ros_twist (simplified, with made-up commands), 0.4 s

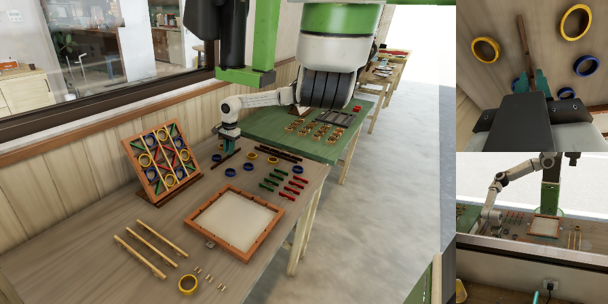R 781 -272 44, 0 0 -100, -100 0 0, 20. Base. Camera 175 571 650, 51 -70 -51, -80 -60 2

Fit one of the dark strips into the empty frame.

twist: {linear: {x: 0.005, y: -0.027, z: -0.030}, angular: {x: 0.00, y: 0.00, z: 0.00}}
gripper: {position: 0.020}
cmd_vel: {linear: {x: 0.000, y: 0.000}, angular: {z: 0.000}}
